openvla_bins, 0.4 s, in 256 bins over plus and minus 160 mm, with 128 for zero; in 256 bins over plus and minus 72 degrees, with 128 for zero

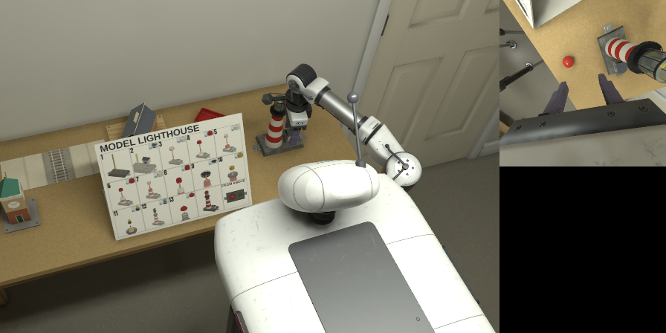R 123 -101 1801, -7 60 80, -15 -80 59, 57. Base. Camera 1548, 7 -60 -79

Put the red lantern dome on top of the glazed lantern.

125 190 158 127 128 128 133 128 128 128
